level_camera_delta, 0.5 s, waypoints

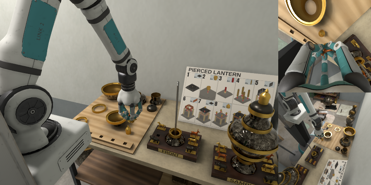R -65 514 710, -1 100 1, 79 2 -61, 12, tips 0 -14 145, 14 -6 146, 8 13 145, -8 11 144, -12 -4 145. Base. Camera 641, -2 48 88, 100 5 0

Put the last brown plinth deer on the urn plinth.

R585490484500579500498t500500500i498502499m500497500r500500500l500500500 B500500500
